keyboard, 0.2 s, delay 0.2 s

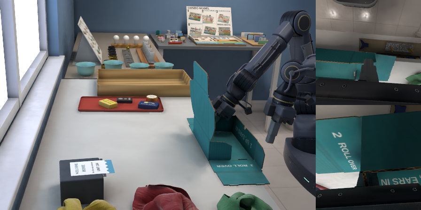R 213 571 1412, -57 82 -8, 14 0 -99, 2. L 374 497 1152, -18 98 -2, 13 0 -99, 0. Base. Camera 596, 1 33 94, 100 -4 0

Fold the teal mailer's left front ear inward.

R> x2 L> a16 f16 s3
